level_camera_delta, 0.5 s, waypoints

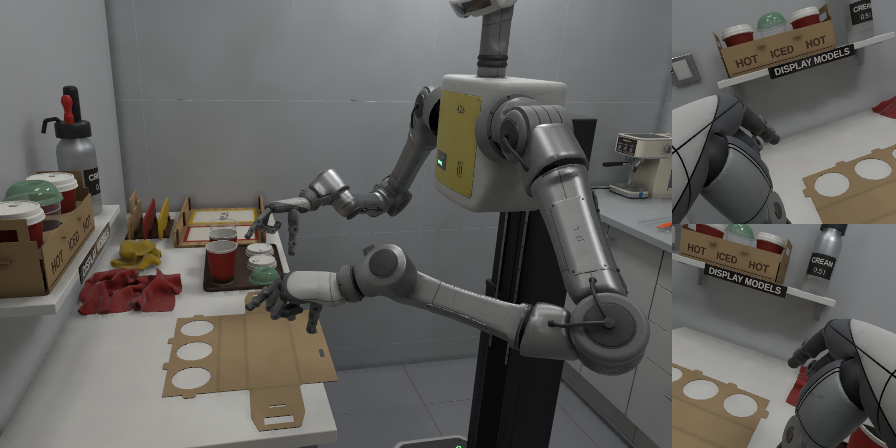R -156 475 1271, -28 84 -47, -89 -41 -18, 74, tips 9 -10 133, 17 112 134, 6 47 80, -11 44 71. L -89 471 878, -45 83 32, 90 41 18, 74, tips 9 10 133, 16 -112 134, 6 -47 80, -11 -43 72. Base. Camera 1505, 1 31 95, 100 -2 0

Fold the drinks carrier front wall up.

R477516492500500500487t501509501i499487502m500500500r500500501 L476515499500500500488t501491501i500511501m500500501r500500501 B500500500
